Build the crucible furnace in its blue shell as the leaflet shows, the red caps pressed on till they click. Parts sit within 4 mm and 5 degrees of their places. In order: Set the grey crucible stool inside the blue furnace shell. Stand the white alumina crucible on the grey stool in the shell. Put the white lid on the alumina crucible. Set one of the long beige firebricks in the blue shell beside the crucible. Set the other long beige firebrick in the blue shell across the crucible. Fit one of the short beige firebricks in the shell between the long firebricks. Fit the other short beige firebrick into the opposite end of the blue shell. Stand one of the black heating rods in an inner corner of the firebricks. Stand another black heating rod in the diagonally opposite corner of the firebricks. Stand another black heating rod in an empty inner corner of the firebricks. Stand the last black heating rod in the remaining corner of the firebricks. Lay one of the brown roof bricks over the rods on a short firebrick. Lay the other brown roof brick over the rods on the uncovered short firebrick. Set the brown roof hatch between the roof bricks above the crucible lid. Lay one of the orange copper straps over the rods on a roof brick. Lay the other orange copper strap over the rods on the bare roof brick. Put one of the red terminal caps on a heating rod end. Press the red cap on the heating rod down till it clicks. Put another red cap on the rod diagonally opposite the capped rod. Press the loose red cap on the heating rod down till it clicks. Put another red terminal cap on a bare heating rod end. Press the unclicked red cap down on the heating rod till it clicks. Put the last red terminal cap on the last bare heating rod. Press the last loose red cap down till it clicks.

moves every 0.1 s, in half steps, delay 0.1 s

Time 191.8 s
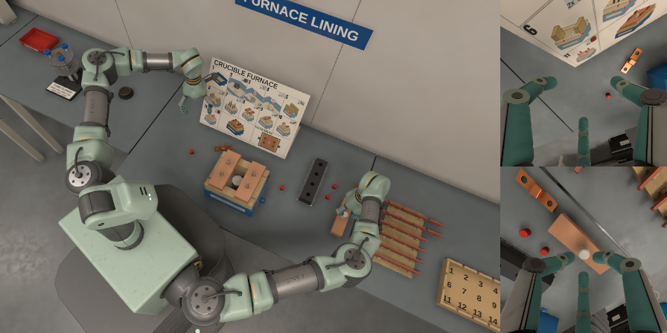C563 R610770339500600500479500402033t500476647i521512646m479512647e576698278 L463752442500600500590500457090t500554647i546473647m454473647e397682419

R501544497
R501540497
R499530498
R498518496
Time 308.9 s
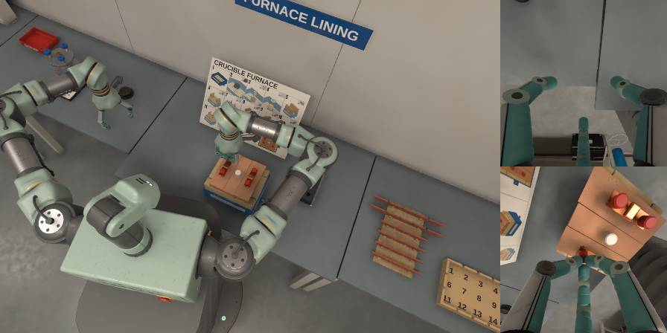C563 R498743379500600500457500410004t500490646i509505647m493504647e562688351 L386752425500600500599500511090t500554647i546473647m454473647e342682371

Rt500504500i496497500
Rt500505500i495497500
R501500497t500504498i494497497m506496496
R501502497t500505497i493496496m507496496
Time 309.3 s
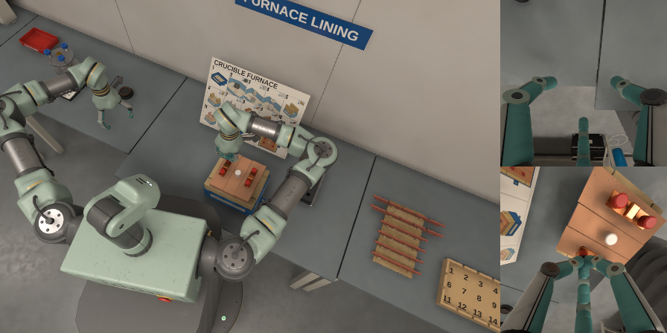C563 R498743379500600500457500410000t500492648i507504648m494504648e562688351 L386752425500600500599500511090t500554647i546473647m454473647e342682371

R501508497t500505497
R503516496
R503520496
R505526496
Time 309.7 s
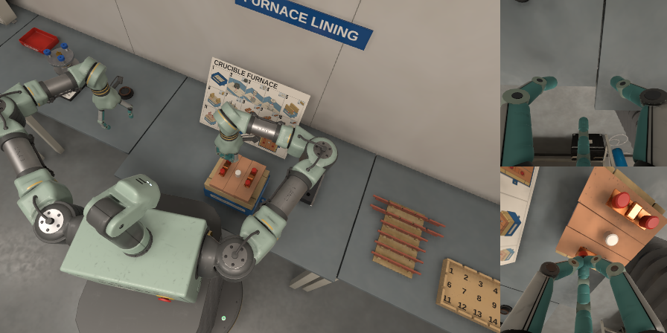C563 R498744380500600500457500410000t500492647i507503647m494503647e562689351 L386752425500600500599500511090t500554647i546473647m454473647e342682371

R505530497
R505534497m507497497
R508534498t500508497i491496496m510495496
R507534497
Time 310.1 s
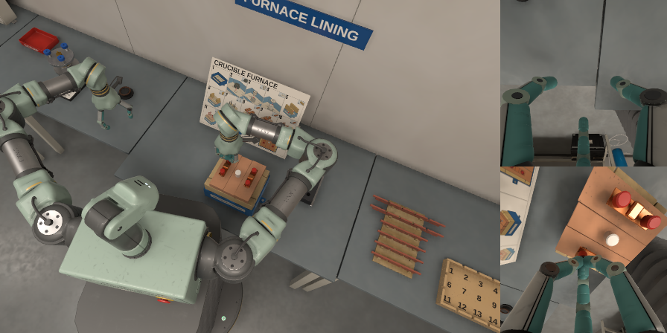C563 R497744379499600501458501409000t500492647i507503646m494502647e562690350 L386752425500600500599500511090t500554647i546473647m454473647e342682371

hold
Rm510495495
R505528497496500497500t500508496
R505518497
R503506496
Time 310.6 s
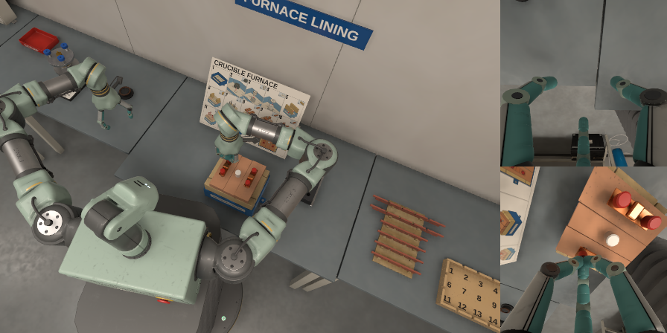C563 R498744379499600501458501409000t500492647i507503647m495502647e562690350 L386752425500600500599500511090t500554647i546473647m454473647e342682371

R501498497
R501492497
Rt500508496i490495495
Rt500509495i489494493m511494493
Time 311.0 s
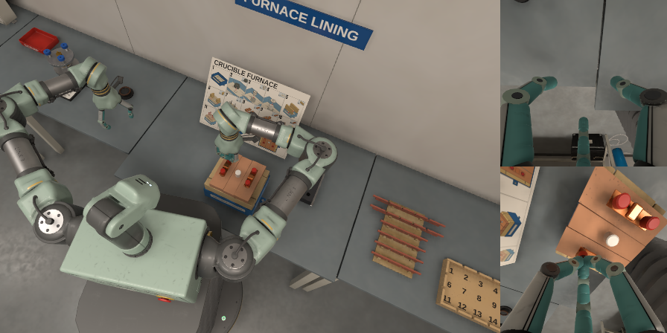C563 R498744380500600500457500409000t500492647i507503647m495503647e562689351 L386753425500600500599500511090t500554647i546473647m454473647e342682371

Rt500510495i488494492m512493492
Rt500511495i487493492m514492492
Rt500511494i486492491m514492491
Rt500511494
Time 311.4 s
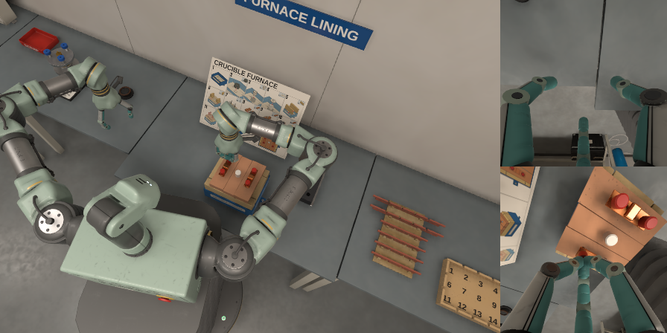C563 R498743379500600500458500409000t500493647i506503647m495503647e562689351 L386752425500600500599500511090t500554647i546473647m454473647e342682371

Rt500505496i492496494m508495494
Rt500494499i503502498m496502498
Rt500487499i511507499m488507499
Rt500487500i512507500m488508500
Ri509505501m490506501
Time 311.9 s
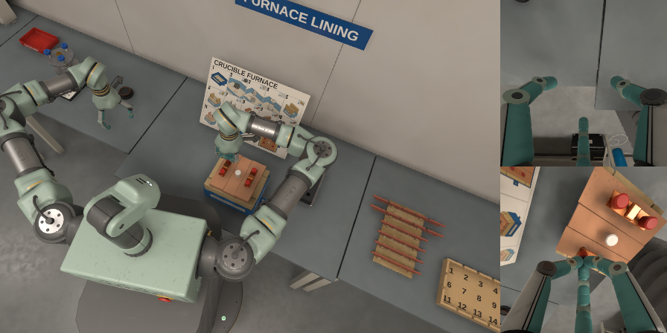C563 R498744380500600500458500409005t500488646i509505645m492505646e562689351 L386752425500600500599500511090t500554647i546473647m454473647e342682371

hold
Rt500500501
hold
R501506497t500501500
R501516497
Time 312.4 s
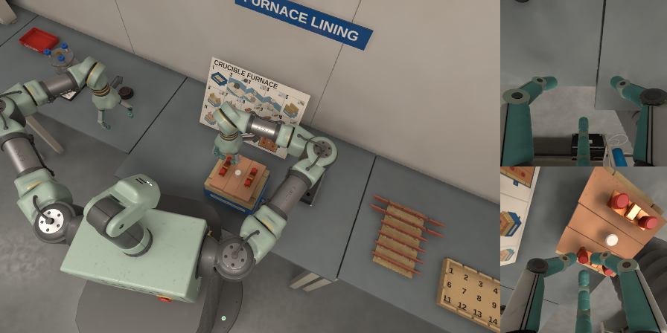C563 R498744380500600500458500409025t500479647i518510646m482511647e562689351 L386752425500600500599500511090t500554647i546473647m454473647e342682371

R501522497
R501522497
R501514497
hold
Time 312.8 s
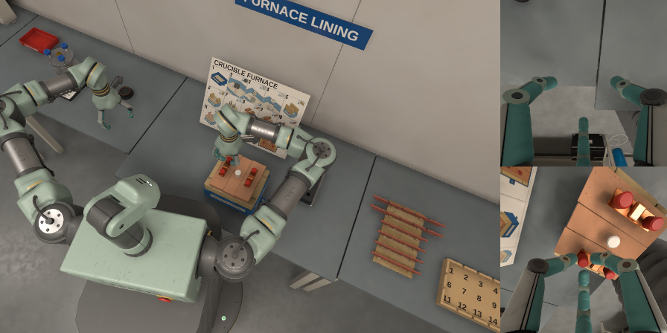C563 R498747380500600500458500409025t500480647i518510646m482511647e562691351 L386752425500600500599500511090t500554647i546473647m454473647e342682371

hold
hold
hold
Rt500505500i496498500m504497500
hold
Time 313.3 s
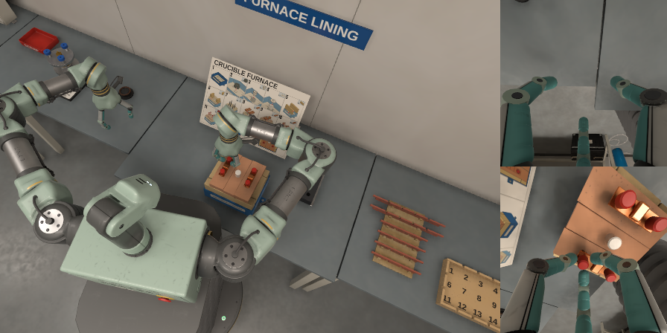C563 R498748379500600500458500409025t500480647i518510646m482511647e562691351 L386752425500600500599500511090t500554647i546473647m454473647e342682371

Rt500505500m504497500
Rt500505500i496498500m505497500
Rt500499500i496498500m505498500
R501498497t500501499i499500499m502499499
Rt500509495i490494494m511494493
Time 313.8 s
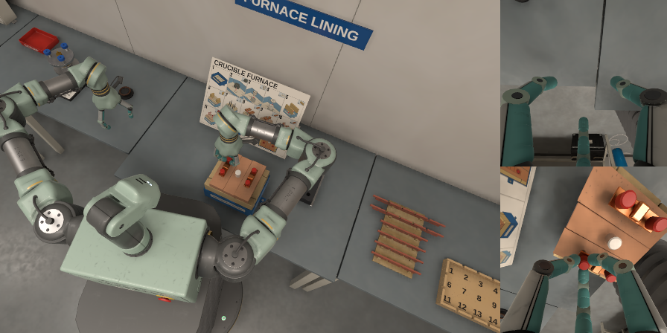C563 R498748380500600500458500409015t500484647i514508647m486508648e562691351 L386752425500600500599500511090t500554647i546473647m454473647e342682371

Rt500518491i481489487m520489486
Rt500522488i475486482m526485481
Rm525486482
Rt500519489
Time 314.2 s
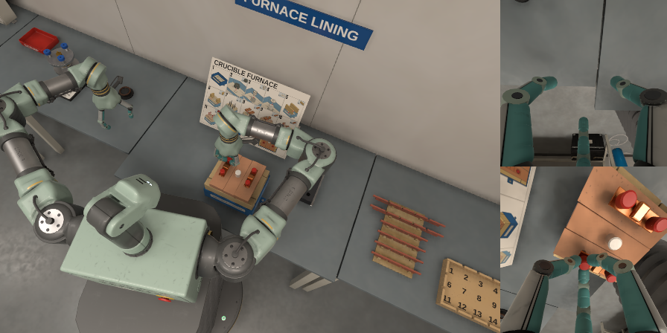C563 R498748380500600500458500409011t500488646i513507646m488507646e562691351 L386752425500600500599500511090t500554647i546473647m454473647e342682371

hold
R501492497
R501486497
R501482497
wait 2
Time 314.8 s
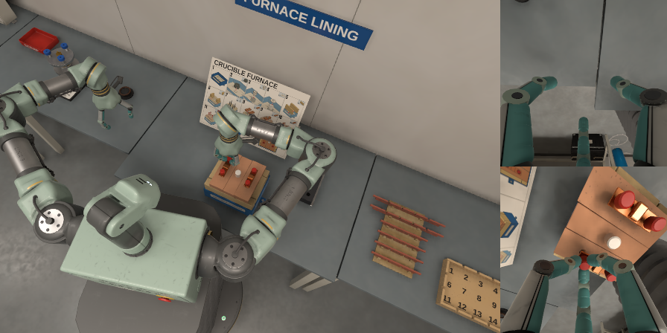C563 R498747379500600500458500409012t500488646i513507646m488507646e562691351 L386752425500600500599500511090t500554647i546473647m454473647e342682371

hold
hold
hold
R500504500t500510495i486493492m513492492
R497512504t500499500i499500500m501500500
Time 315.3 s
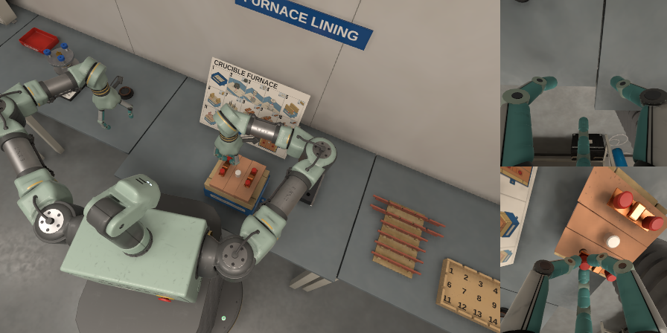C563 R498746379500600500458500409012t500488646i513507646m488507646e562690351 L386752425500600500599500511090t500554647i546473647m454473647e342682371

R496514502t500498500i501501500m499501500
R498504501t500498500i502501500m498501500
R499480498t500497499i503501499m497501499
R498458496500496500500t500492500i507504500m493504500
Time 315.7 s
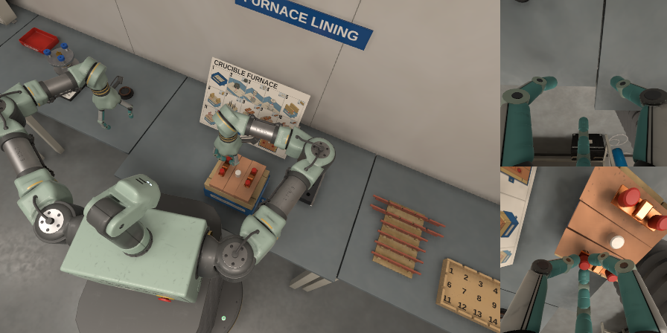C563 R497748380500600500458500409017t500485646i515508646m486509646e561691351 L386752425500600500599500511090t500554647i546473647m454473647e342682371

R490440494500484500500t500483500i514509500m486508500
R480434492500470500500t500480501i516510501m483510501
R470438488500460500500
R464444489500454500500
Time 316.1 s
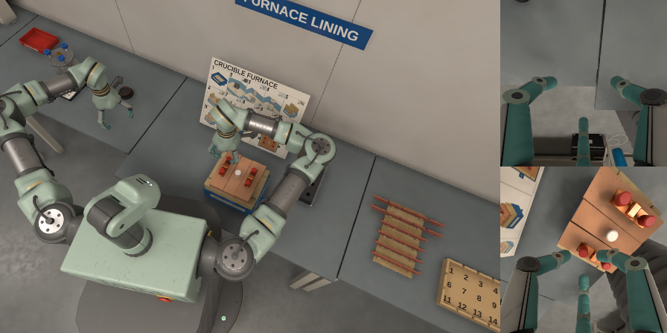C563 R495739380500600500466500406050t500466646i529517646m472516647e560686352 L386752425500600500599500511090t500554647i546473647m454473647e342682371

R461452488500452500500
R458458487500452500500
R460464486501452502500
R460466486501452502500
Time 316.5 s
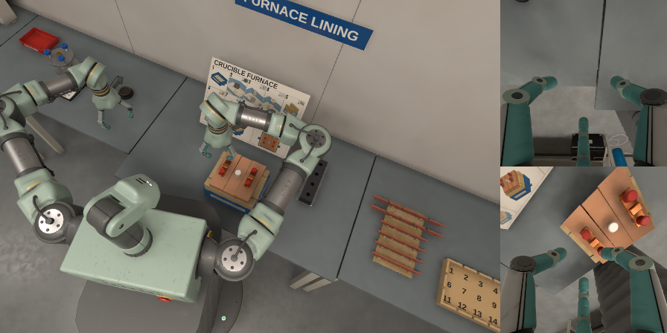C563 R489732378501600500492500400060t500462647i533519647m467519647e555679355 L386752425500600500599500511090t500554647i546473647m454473647e342682371

R460468486501452502500
R460468486500452500500
R458470487500452500500
R458470487500452500500
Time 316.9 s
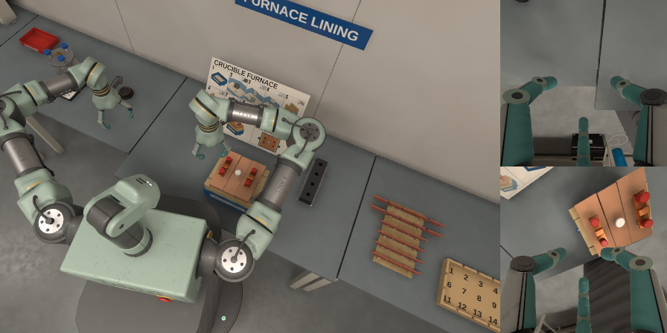C563 R482727376500600500518500402060t500462647i533519647m467519647e550674357 L386752425500600500599500511090t500554647i546473647m454473647e342682371

R458470487500452500500
R458470487498452501500
R456468486500452500500
R453468485500452500500
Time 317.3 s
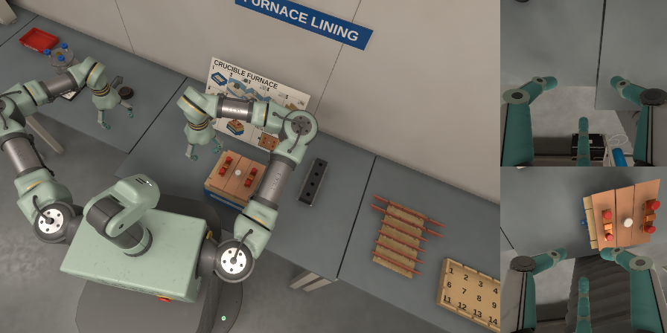C563 R475723375501600500543500410060t500462647i533519647m467519647e544669359 L386752425500600500599500511090t500554647i546473647m454473647e342682371

R451470486501454502500
R453472485500460500500
R458482487500468500500
R467488487500476500500
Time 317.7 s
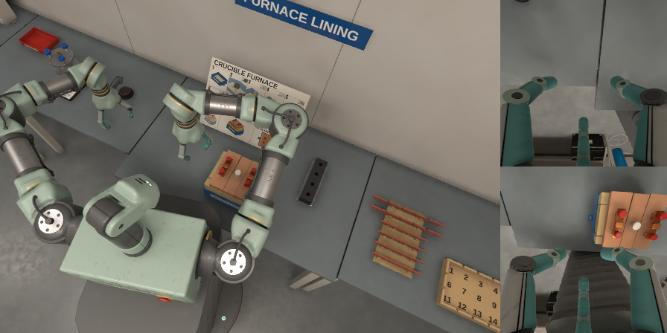C563 R467718373501600500564500423060t500462647i533519647m467519647e537665361 L386752425500600500599500511090t500554647i546473647m454473647e342682371

R480496490
R490498494501492502500
R498498496
hold
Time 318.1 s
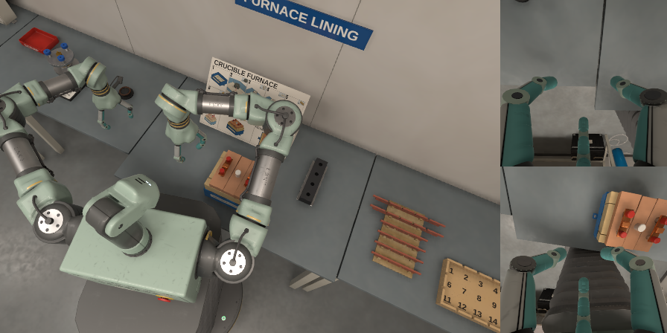C563 R464718372500600500570500429060t500462647i533519647m467519647e533663362 L386752425500600500599500511090t500554647i546473647m454473647e342682371

R503498496500500500500
hold
R501498497
hold
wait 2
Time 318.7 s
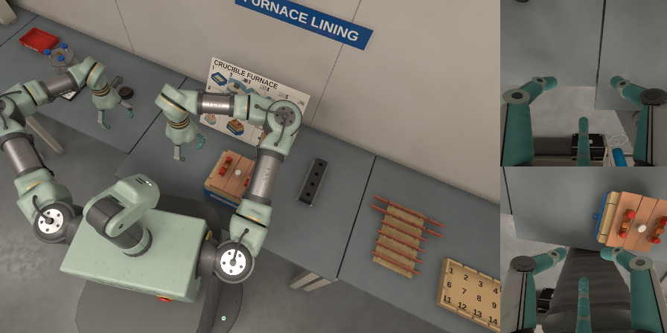C563 R464718372500600500571500429060t500462647i533519647m467519647e533663362 L386752425500600500599500511090t500554647i546473647m454473647e342682371

hold
hold
hold
hold
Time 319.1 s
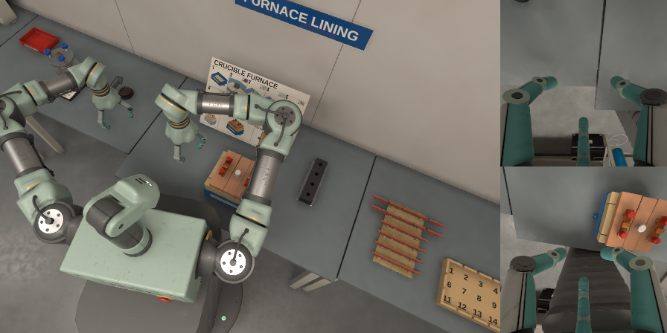C563 R464718372500600500571500429060t500462647i533519647m467519647e533663362 L386752425500600500599500511090t500554647i546473647m454473647e342682371

hold
hold
hold
hold
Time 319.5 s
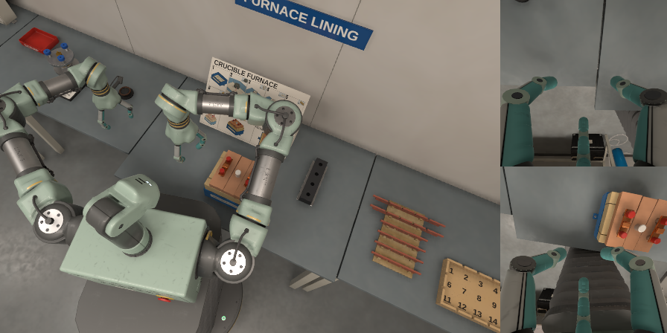C563 R464718372500600500571500429060t500462647i533519647m467519647e533663362 L386752425500600500599500511090t500554647i546473647m454473647e342682371

done
